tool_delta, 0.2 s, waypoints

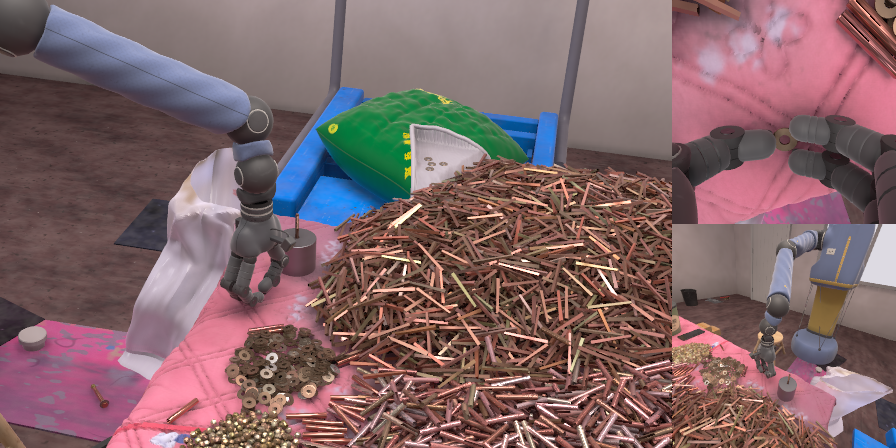R -114 1008 1528, 1 100 0, -62 0 -79, 10, tips 0 -18 159, 15 13 160, -15 15 160. Camera 1023, 2 48 87, 100 -4 0

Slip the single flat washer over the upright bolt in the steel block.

R500499480500500500490t500503498i500497499m500498499
